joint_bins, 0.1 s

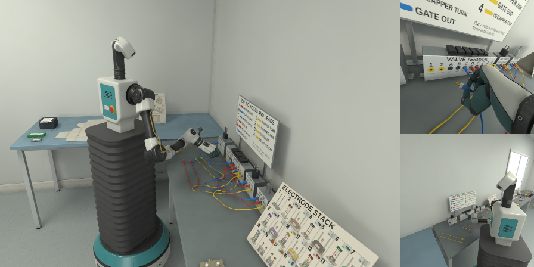R joints -20 29 113 -25 -76 104, 346 -467 77, 37 -15 -92, 14 -97 21, 0, tips 19 37 105, 19 59 108, 7 45 62, -10 43 56, -22 42 51. Torso joints 419. Base. Camera -939 -1302 846, 75 56 -37, 61 -79 4

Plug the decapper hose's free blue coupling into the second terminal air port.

143 119 108 113 116 141 0 128 128 128 128 128 128 128 128 128 128 128 128 128 128 128 128 128 128 128
